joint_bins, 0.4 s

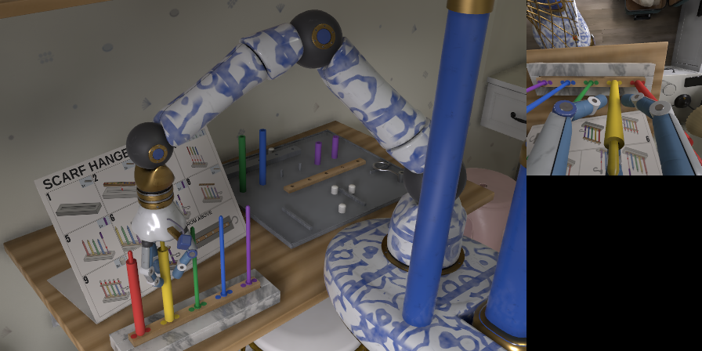R joints -41 38 37 90 -24 61 24, 258 462 153, -2 0 -100, 50 87 -1, 25, tips 0 -21 146, 18 10 147, -18 10 147. Torso joints 587. Base. Camera -531 822 834, 70 -51 -49, -59 -81 0

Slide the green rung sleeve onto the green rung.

129 124 130 125 131 134 126 59 128 125 128 130 130 128 125 130 128 128 128 128 128
